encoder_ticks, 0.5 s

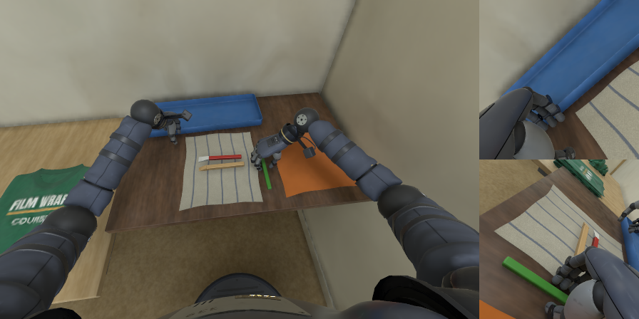R joints 41 31 -44 81 81 -78 -64, 523 -133 16, -1 1 -100, -5 100 1, 26, tips 15 26 124, 21 67 125, 4 67 125, -13 68 122, -28 70 109. L joints 41 23 -34 83 24 -74 27, 657 192 63, -1 0 -100, -100 4 1, 38, tips 15 -20 124, 21 -73 125, 4 -74 125, -13 -74 121, -28 -75 110. Torso joints 762. Base. Head -5 53. Camera 124 -6 605, 60 -5 -80, -8 -100 0
2515,2403,1546,2972,2970,1155,1322,26,15,26,124,21,67,125,4,67,125,-13,68,122,-28,70,109,2516,2313,1661,2994,2318,1205,2351,38,15,-20,124,21,-73,125,4,-74,125,-13,-74,121,-28,-75,110,762,0,0,2048,1995,2655

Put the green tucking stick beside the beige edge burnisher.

2515,2403,1546,2972,2970,1155,1322,9,15,34,124,21,58,125,4,58,125,-13,59,122,-28,58,109,2516,2313,1661,2995,2317,1205,2353,38,15,-20,124,21,-73,125,4,-74,125,-13,-74,121,-27,-76,110,762,0,0,2048,1995,2654
